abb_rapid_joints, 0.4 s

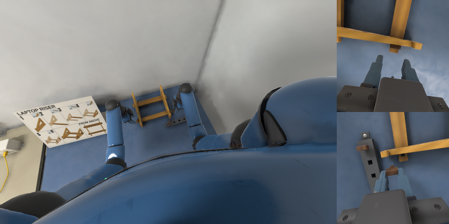R joints 5 6 100 13 -107 -91, 471 -200 87, -1 21 -98, 100 1 0, 23. L joints -7 11 92 13 -101 -80, 499 116 74, 0 -22 -98, -100 -1 0, 42. Torso joints 724. Base. Camera 91 -20 851, 44 -14 -89, -31 -95 0
T_ROB_R: MoveAbsJ [4.7,6.5,99.8,12.7,-107.2,-91.5], vmax, fine, tool0;
T_ROB_R: g_MoveTo 22.8;
T_ROB_L: MoveAbsJ [-6.9,10.7,91.8,12.7,-100.8,-79.7], vmax, fine, tool0;
T_ROB_L: g_MoveTo 41.8;
Set_torso [724.4];
Set_base [0.0,0.0,0.0];

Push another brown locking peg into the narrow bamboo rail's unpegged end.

T_ROB_R: MoveAbsJ [2.5,10.4,92.8,13.0,-103.3,-89.8], vmax, fine, tool0;
T_ROB_R: g_MoveTo 0.0;
Set_base [-0.1,0.2,0.0];
